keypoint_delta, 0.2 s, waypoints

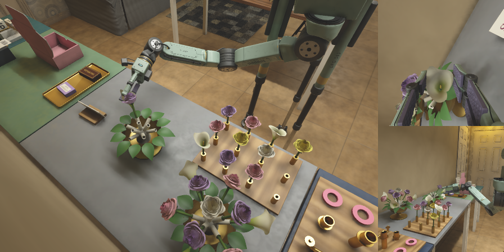R -258 588 612, -37 22 -90, -26 91 33, 47. Base. Camera 737, -2 79 61, 100 3 0

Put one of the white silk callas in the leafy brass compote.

R500501498501504500504496497 B500500500
